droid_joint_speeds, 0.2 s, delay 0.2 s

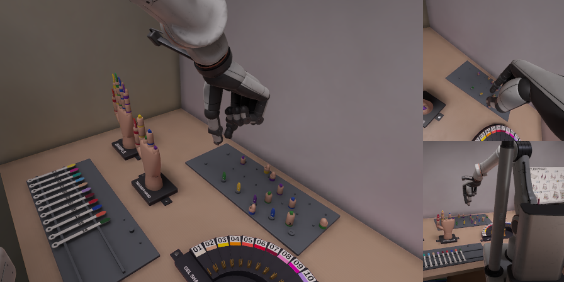R joints -23 16 107 -3 26 -8, 621 272 222, -6 2 -100, 93 37 -5, 4, tips 21 48 177, 22 84 178, 9 62 105, -14 57 94, -30 56 84. Torso joints 519. Base. Camera 372 -213 548, 34 77 -54, 92 -40 2

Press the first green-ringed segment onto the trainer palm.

[0.38, 0.36, -0.17, 1.36, -0.09, -1.79, 0.97, 0.000, 0.000, 0.000, 0.000, 0.000, 0.000, 0.000, 0.000, 0.000, 0.000, 0.000, 0.000, 0.000, 0.000, 0.000, 0.000, 0.000, 0.000, 0.00]
